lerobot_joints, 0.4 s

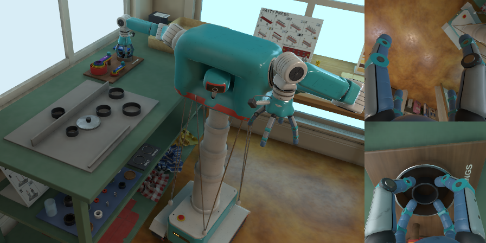R joints -55 44 70 61 66 -91 -133, -196 -777 40, 1 -1 -100, 64 77 0, 47, tips 0 -30 123, 29 0 123, 0 30 123, -30 0 123. L joints 88 80 -53 97 -72 113 -47, 422 370 367, 1 0 -100, 1 -100 0, 126, tips 0 73 123, 73 0 123, 0 -73 123, -73 0 123. Torso joints 475. Base. Camera 1299 575 987, -70 -42 -58, -56 83 7
{"right_j1.pos": -54.9, "right_j2.pos": 44.1, "right_j3.pos": 70.4, "right_j4.pos": 61.1, "right_j5.pos": 66.5, "right_j6.pos": -90.6, "right_j7.pos": -133.0, "right_grip.pos": 37, "right_thumb_x.pos": 0.0, "right_thumb_y.pos": -29.8, "right_thumb_z.pos": 123.3, "right_index_x.pos": 29.5, "right_index_y.pos": 0.0, "right_index_z.pos": 123.5, "right_middle_x.pos": 0.0, "right_middle_y.pos": 30.1, "right_middle_z.pos": 123.2, "right_ring_x.pos": -30.3, "right_ring_y.pos": 0.0, "right_ring_z.pos": 123.0, "left_j1.pos": 88.2, "left_j2.pos": 79.7, "left_j3.pos": -53.2, "left_j4.pos": 97.3, "left_j5.pos": -71.8, "left_j6.pos": 113.0, "left_j7.pos": -46.6, "left_grip.pos": 100, "left_thumb_x.pos": 0.0, "left_thumb_y.pos": 72.7, "left_thumb_z.pos": 123.1, "left_index_x.pos": 72.8, "left_index_y.pos": 0.0, "left_index_z.pos": 123.1, "left_middle_x.pos": 0.0, "left_middle_y.pos": -72.8, "left_middle_z.pos": 123.1, "left_ring_x.pos": -72.8, "left_ring_y.pos": 0.0, "left_ring_z.pos": 123.1, "t1.pos": 474.8, "forward.pos": 0.0, "left.pos": 0.0, "turn_left.pos": 0.0}

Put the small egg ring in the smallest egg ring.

{"right_j1.pos": -56.4, "right_j2.pos": 44.5, "right_j3.pos": 71.7, "right_j4.pos": 62.5, "right_j5.pos": 67.5, "right_j6.pos": -92.2, "right_j7.pos": -132.2, "right_grip.pos": 50, "right_thumb_x.pos": 0.0, "right_thumb_y.pos": -38.9, "right_thumb_z.pos": 123.3, "right_index_x.pos": 38.3, "right_index_y.pos": 0.0, "right_index_z.pos": 123.5, "right_middle_x.pos": 0.0, "right_middle_y.pos": 38.8, "right_middle_z.pos": 123.2, "right_ring_x.pos": -38.9, "right_ring_y.pos": 0.0, "right_ring_z.pos": 123.0, "left_j1.pos": 88.1, "left_j2.pos": 79.7, "left_j3.pos": -53.2, "left_j4.pos": 97.3, "left_j5.pos": -71.8, "left_j6.pos": 113.0, "left_j7.pos": -46.7, "left_grip.pos": 100, "left_thumb_x.pos": 0.0, "left_thumb_y.pos": 72.7, "left_thumb_z.pos": 123.1, "left_index_x.pos": 72.8, "left_index_y.pos": 0.0, "left_index_z.pos": 123.1, "left_middle_x.pos": 0.0, "left_middle_y.pos": -72.8, "left_middle_z.pos": 123.1, "left_ring_x.pos": -72.8, "left_ring_y.pos": 0.0, "left_ring_z.pos": 123.1, "t1.pos": 474.8, "forward.pos": -0.1, "left.pos": 0.0, "turn_left.pos": 0.0}
